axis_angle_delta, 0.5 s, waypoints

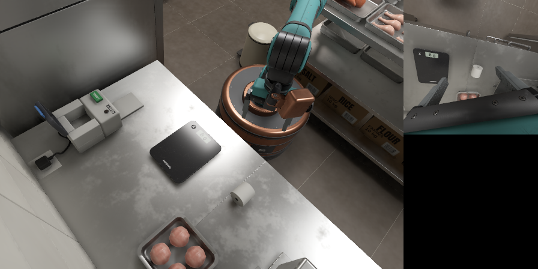R 705 289 259, 10 15 -98, -43 90 9, 110. Camera 1193 446 906, -41 -32 -86, -73 68 10

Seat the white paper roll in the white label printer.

position: 6.2 4.0 -4.1; rotation: 0.28 -0.28 0.92 34.3
